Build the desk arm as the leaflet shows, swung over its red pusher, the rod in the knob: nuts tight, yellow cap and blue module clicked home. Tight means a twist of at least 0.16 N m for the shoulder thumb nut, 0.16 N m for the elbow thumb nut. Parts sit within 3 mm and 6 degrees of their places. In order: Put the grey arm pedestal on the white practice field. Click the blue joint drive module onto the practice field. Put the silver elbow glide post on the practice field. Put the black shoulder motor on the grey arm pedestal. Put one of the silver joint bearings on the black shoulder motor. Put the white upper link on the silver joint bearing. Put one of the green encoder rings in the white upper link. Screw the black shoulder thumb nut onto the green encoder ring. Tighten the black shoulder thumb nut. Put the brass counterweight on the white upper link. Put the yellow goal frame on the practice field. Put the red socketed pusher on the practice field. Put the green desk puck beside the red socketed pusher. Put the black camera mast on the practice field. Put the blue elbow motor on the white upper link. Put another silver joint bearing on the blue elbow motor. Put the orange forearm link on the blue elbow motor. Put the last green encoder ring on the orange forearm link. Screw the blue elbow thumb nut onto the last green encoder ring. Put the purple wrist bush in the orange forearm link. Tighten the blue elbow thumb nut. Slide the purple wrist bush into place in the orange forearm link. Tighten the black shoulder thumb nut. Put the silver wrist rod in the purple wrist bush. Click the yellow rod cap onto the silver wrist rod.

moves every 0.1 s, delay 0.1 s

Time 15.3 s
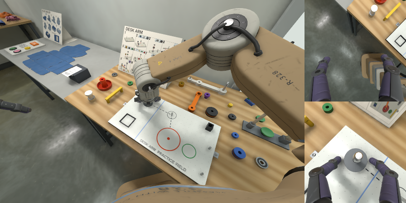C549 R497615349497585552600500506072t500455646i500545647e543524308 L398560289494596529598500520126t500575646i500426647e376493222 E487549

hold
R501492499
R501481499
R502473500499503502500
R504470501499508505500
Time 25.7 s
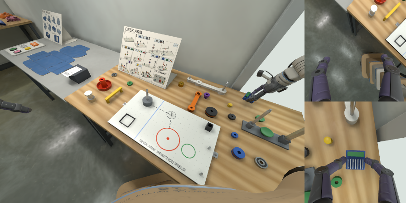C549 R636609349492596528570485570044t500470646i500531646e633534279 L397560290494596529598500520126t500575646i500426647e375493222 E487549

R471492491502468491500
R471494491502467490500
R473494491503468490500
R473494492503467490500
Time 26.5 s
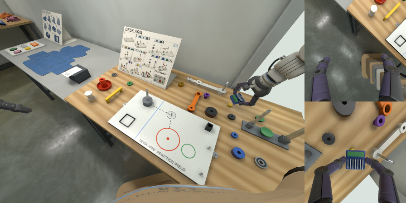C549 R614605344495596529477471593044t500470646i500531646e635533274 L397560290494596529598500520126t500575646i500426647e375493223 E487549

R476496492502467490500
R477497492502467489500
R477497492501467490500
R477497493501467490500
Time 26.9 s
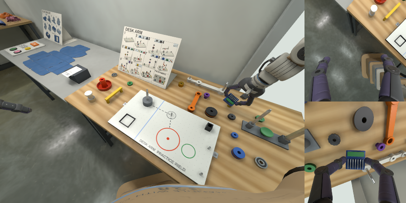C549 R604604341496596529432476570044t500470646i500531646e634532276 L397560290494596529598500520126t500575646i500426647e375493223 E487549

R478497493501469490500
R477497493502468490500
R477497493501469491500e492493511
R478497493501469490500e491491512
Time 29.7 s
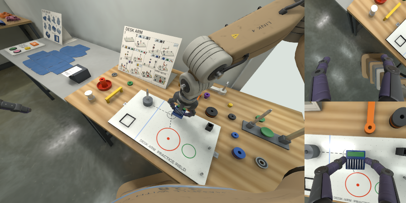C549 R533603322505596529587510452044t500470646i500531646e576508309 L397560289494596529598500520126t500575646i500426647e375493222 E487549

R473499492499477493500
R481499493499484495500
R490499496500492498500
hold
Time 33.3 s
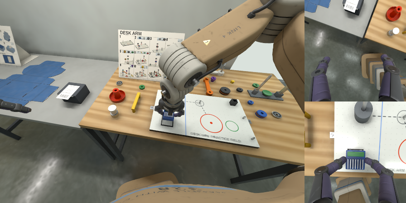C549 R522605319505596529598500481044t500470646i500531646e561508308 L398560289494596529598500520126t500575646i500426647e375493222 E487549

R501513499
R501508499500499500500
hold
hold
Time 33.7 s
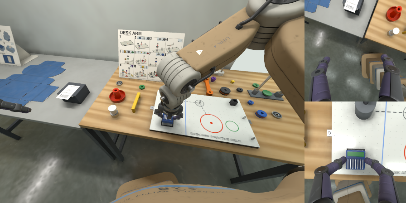C549 R521610319506596529598500481044t500470646i500531646e559512309 L398560289494596529598500520126t500575646i500426647e376493222 E487549

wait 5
R502499499
R503499499
R503499500
hold
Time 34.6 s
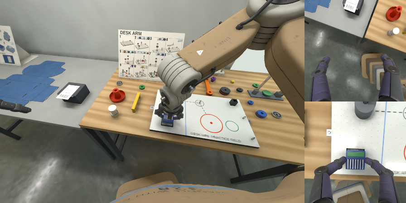C549 R522610319505596529598500482044t500470646i500531646e559512310 L398560289494596529598500520126t500575646i500426647e376493222 E487549

hold
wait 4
R501504499500501500500
R500509498
R500509499
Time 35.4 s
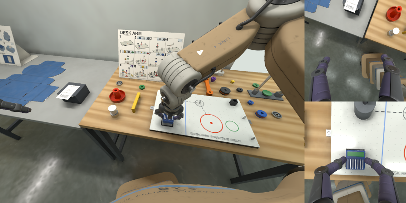C549 R522611319506596529598500481044t500470646i500531646e559512310 L398560289494596529598500520126t500575646i500426647e376493222 E487549

R501506499
R501505499
R501505499
R501506499
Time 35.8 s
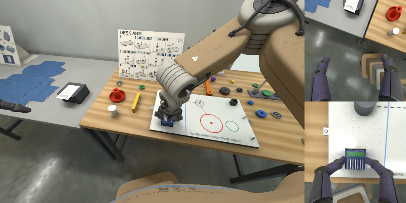C549 R522614319506596529598500481044t500470646i500531646e558515311 L398560289494596529598500520126t500575646i500426647e376493222 E487549

R501506499
hold
hold
hold
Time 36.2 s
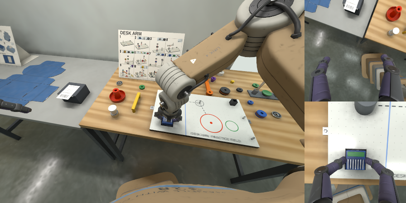C549 R522615320506595529598500481044t500471645i500531646e558516311 L398560290494596529598500520126t500575646i500426647e376493223 E487549

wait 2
R502502499
R502501499t500513496i500479495
Rt500505499i500493499
Rt500499500i500501500
Rt500497500i500503500
Rt500495500i500505500
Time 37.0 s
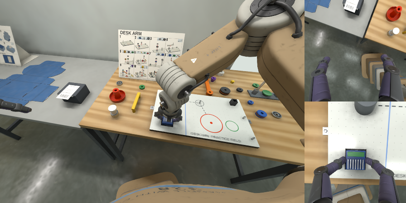C549 R522615320506596529598500481046t500469645i500532646e558516311 L398560290494596529598500520126t500575646i500426647e376493223 E487549

Rt500489500i500510500
hold
R501498498t500494500i500505500
hold
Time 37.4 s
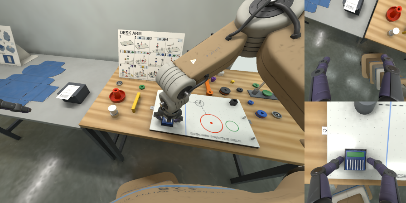C549 R522616319506596529598500481063t500460645i500540646e558516311 L398560289494596529598500520126t500575646i500426647e376493222 E487549

hold
R501497500
R501487500
R500476499
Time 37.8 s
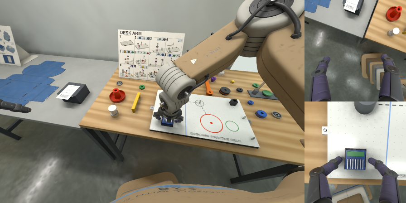C549 R522615319506596529598500481066t500458645i500541646e558516311 L398560289494596529598500520126t500575646i500426647e376493222 E487549

R494470500502495500500
R484470502503489500500
R468473504504481500500
R454477507505474500500t500504500i500496500e480486489
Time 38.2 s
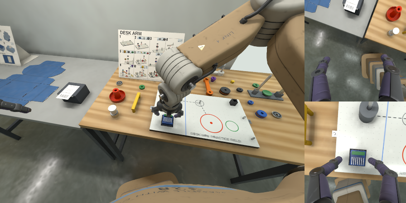C549 R518605320504595531599500488066t500458645i500541646e558509308 L397560289494596529598500520126t500575646i500426647e375493222 E487549

R448482508506470500500t500505500i500493500
R448487508506468502500t500504500i500496500
R448491509506467503500t500506500i500491499
R448494509506466504500t500500501i500501500
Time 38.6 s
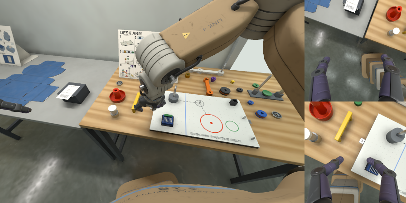C549 R498597324490592537596499528058t500462645i500537646e550505304 L398560290494596529598500520126t500575646i500426647e376493222 E487549

R447495510506466505500i500501500
R446496510505468506500
R446498510505470506500t500499500
R450499510504474505500
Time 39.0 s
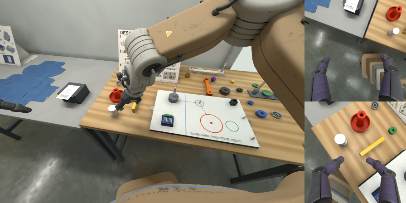C549 R474595328468589533572500570057t500463646i500536646e545509304 L398560290494596529598500520126t500575646i500426647e376493222 E487549

R459499508503480504500
R470499506502487504500
R485499503501494503500
hold
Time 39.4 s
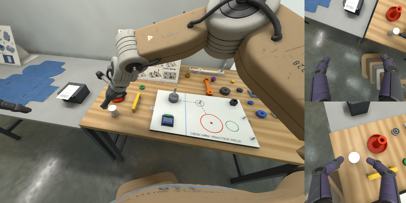C549 R456595332455586525548499588057t500463646i500536646e538514303 L398560289494596529598500520126t500575646i500426647e376493222 E487549

R501499499
hold
hold
hold
hold
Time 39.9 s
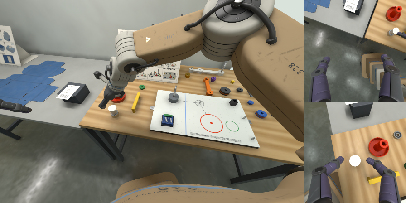C549 R454595332454585525547500588057t500463646i500536646e538515303 L398560289494596529598500520126t500575646i500426647e376493222 E487549

R502512500500499500500
R502524500
R502530499
R502531499500500500500
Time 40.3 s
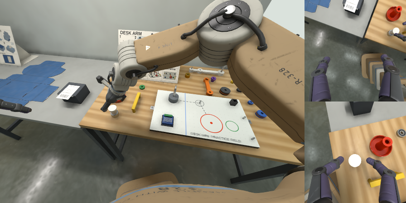C549 R454602332454585524546500589057t500463646i500536646e537518304 L398560289494596529598500520126t500575646i500426647e376493222 E487549

R501530499
R501528499
R502522499
R502516499e499518502
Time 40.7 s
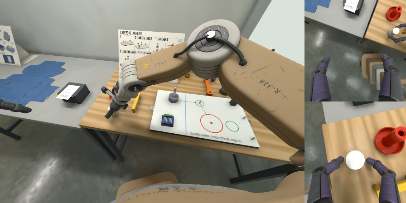C549 R455615332454585524546500589057t500463646i500536646e535527305 L398560289494596529598500520126t500575646i500426647e376493222 E487549

R502508498
hold
R501499499
Rt500505500i500495501
hold
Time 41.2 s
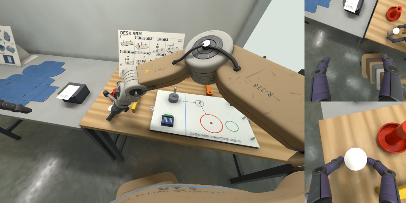C549 R455619332454585524546500589057t500463646i500536646e535532306 L398560289494596529598500520126t500575646i500426647e376493222 E487549

Rt500505500i500495500
Rt500505500i500495500
Rt500505500i500494500
Rt500506500
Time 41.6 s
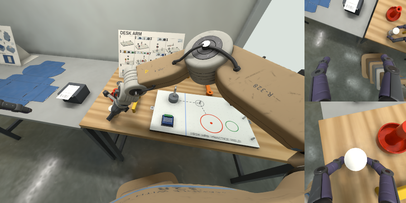C549 R455619332454585524546500589045t500469646i500531647e535532306 L398560289494596529598500520126t500575646i500426647e376493222 E487549

Rt500506500i500495500
Rt500506500i500494500
Rt500501500i500498500
Rt500506498i500490497
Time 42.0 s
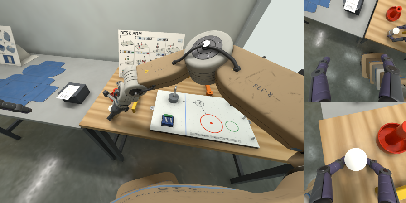C549 R455619332454585524546500589036t500474647i500526647e535532306 L398560289494596529598500520126t500575646i500426647e376493222 E487549

Rt500513495i500481493
Rt500518493i500474490
Rt500517494i500476491
Rt500517494i500475491
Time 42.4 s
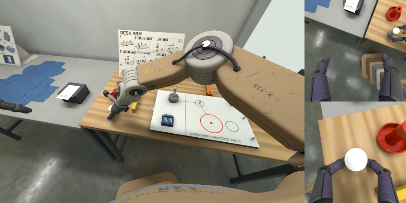C549 R455619332454585524546500589033t500476646i500525646e535532306 L398560289494596529598500520126t500575646i500426647e376493222 E487549

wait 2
R503485499500501500500
R508472500500503500500
R524463503500506500500
R542464505500509500500
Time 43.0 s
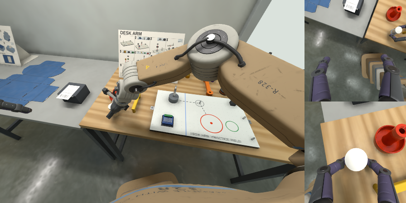C549 R456614332454585525548500588033t500476646i500525646e537528306 L398560289494596529598500520126t500575646i500426647e376493222 E487549

R557469507500512500500
R564477508500514500500
R567484509500515500500
R569488509499516499500
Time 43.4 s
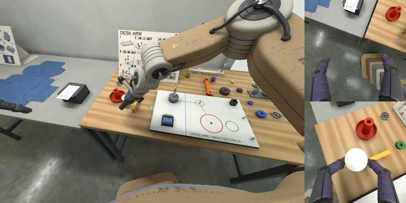C549 R477601335458585532561500579033t500476646i500525646e555516310 L398560289494596529598500520126t500575646i500426647e376493222 E487549

R569492509499517499500
R570495509500518499500
R570497509500518499500e546495494
R569499509499518499500e545496491
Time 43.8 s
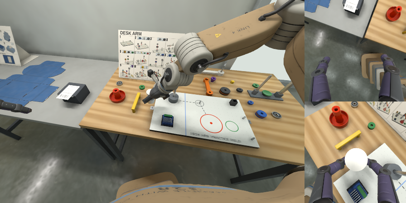C549 R505598339467585541579500562033t500476646i500525646e576512310 L398560289494596529598500520126t500575646i500426647e375494222 E487549

R569500509499518499500e546499489
R571502510500518499500e547504487
R569504509500516500500e546509484
R569506509500516500500e551518481
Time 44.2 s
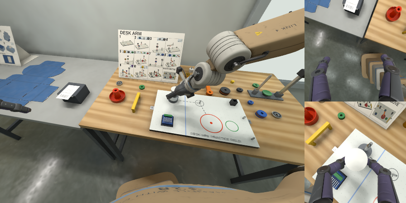C549 R534598343479585548592500540033t500476646i500525646e596511305 L397560289494596529598500520126t500575646i500426647e375493222 E487549

R566509509500514499500e549524479
R563512508500512499500e544529477
R549514506500510499500e532525481 L500499499
R534514504500507499500
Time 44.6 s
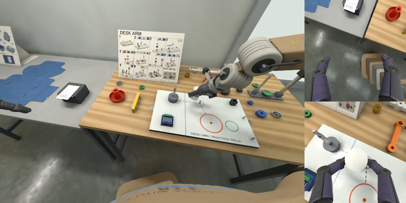C549 R562602347489585551598501521033t500476646i500525646e617521295 L397560289494596529598500520126t500575646i500426647e375493222 E487549

R516508501
R505502500
hold
hold
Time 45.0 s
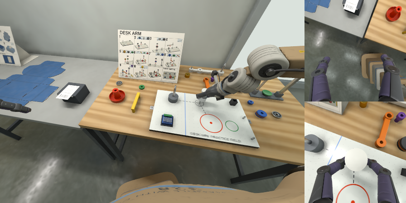C549 R571606348492585551599500515033t500476646i500525646e622525292 L397560290494596529598500520126t500575646i500426647e375493222 E487549

hold
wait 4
R499498499
hold
R499498498
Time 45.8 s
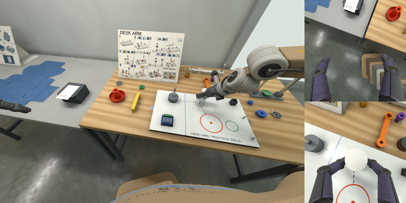C549 R571606348492585551599500515033t500476646i500525646e622525292 L397560290494596529598500520126t500575646i500426647e375493222 E487549

hold
R500498499
hold
hold
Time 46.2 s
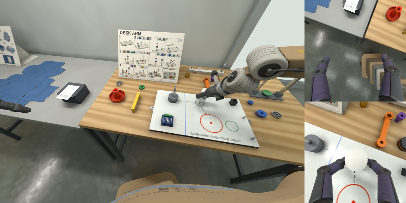C549 R571606348492585551599500515033t500476646i500525646e622525292 L397560290494596529598500520126t500575646i500426647e375493222 E487549

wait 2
R499504499
R498509499
R498509499
R499507499
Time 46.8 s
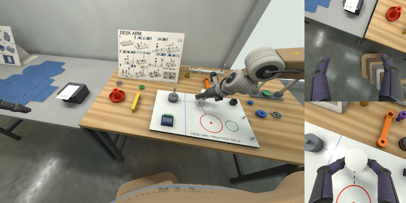C549 R570609348492586551599500515033t500476646i500525646e621526293 L397560290494596529598500520126t500575646i500426647e375493222 E487549

R500507499
R500508498
R500508499
R500506499
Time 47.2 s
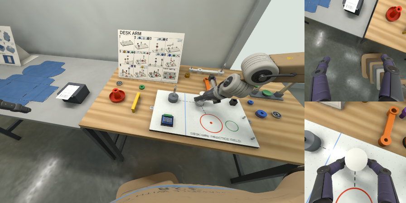C549 R570613348493586551599500515033t500476646i500525646e621528294 L397560290494596529598500520126t500575646i500426647e375493222 E487549

R500503499
hold
hold
hold
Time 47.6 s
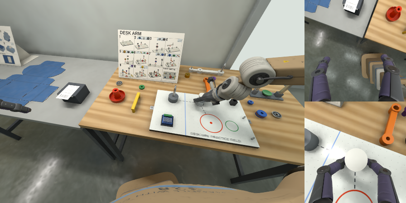C549 R570615348492585551599500515035t500475646i500526647e621529294 L397560290494596529598500520126t500575646i500426647e375493222 E487549

hold
Rt500508498i500487497
Rt500501500i500499500
Rt500498500i500502500
Rt500496500i500504500
Rt500489500i500510500
Rt500488500i500512500
Rt500492500i500508500
hold
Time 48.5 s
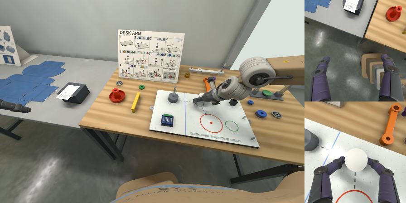C549 R570615348492585551599500515052t500466646i500534647e621529294 L397560290494596529598500520126t500575646i500426647e375493222 E487549

hold
hold
R500491499
R500478499
R500467499
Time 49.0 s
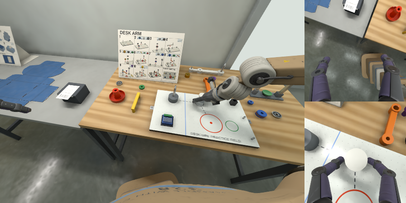C549 R570614348492585551599500515058t500463646i500537647e621529294 L397560290494596529598500520126t500575646i500426647e375493222 E487549

R500463499500501500500
R507465503500502500500t500492500i500508500e503484493
R519473510500504500500e506488490
R535482518500506500500
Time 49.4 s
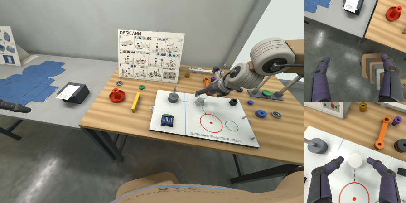C549 R572599349493585552599500513065t500459646i500540647e624522289 L397560290494596529598500520126t500575646i500426647e375493222 E487549

R548491525500509500500
R557497530500511500500
R559502531500512499500
R559507532501512499500
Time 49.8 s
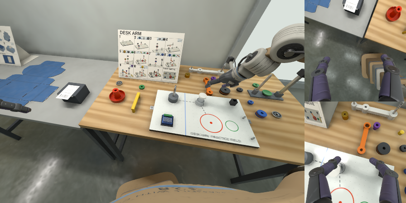C549 R589595358498585552600501502073t500455646i500545647e628524285 L397560290494596529598500520126t500575646i500426647e375493222 E487549

R558512531501512499500
R549516525501510499500
R535520517501507499500e494506509
R519516509501504499500e495504507
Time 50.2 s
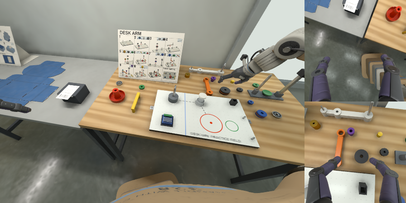C549 R613601371506586551599501487073t500455646i500545647e628528285 L397559290494596529598500520126t500575646i500426647e375493222 E487549

R507508503e497502504
hold
hold
R499498499
